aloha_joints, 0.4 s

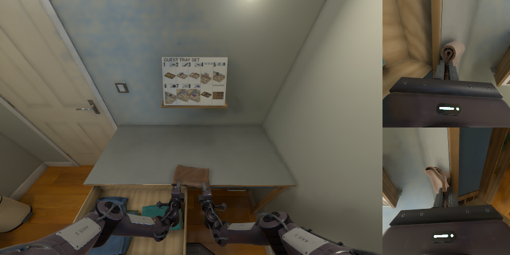R joints 27 12 -116 45 57 -34 -10, 481 -80 818, 92 8 -38, -38 0 -93, 11. L joints 32 12 -124 50 54 -43 -4, 486 78 822, 91 -7 -41, 41 0 91, 9. Torso joints 937. Base. Head 0 43. Camera 138 0 1654, 73 0 -68, 0 -100 0
[0.566, 0.214, -2.165, 0.877, 0.944, -0.749, -0.076, 0.08, 0.463, 0.202, -2.027, 0.791, 1.003, -0.601, -0.178, 0.10, 0.937, 0.000, 0.000, 0.000, 0.001, 0.750]

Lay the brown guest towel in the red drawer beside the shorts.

[0.594, 0.275, -2.178, 1.025, 1.045, -0.778, -0.194, 0.04, 0.499, 0.281, -2.032, 0.994, 1.079, -0.675, -0.301, 0.00, 0.937, 0.000, 0.000, 0.000, 0.000, 0.750]
